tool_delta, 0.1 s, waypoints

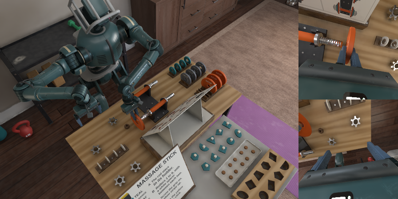R -340 969 631, -1 100 1, -74 0 -67, 110. L -110 1100 712, 23 94 -25, -74 0 -67, 14. Base. Camera 1216, -2 79 61, 100 3 0

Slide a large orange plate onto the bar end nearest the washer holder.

R499501500501502500500 L500499496499501501486 B500499500
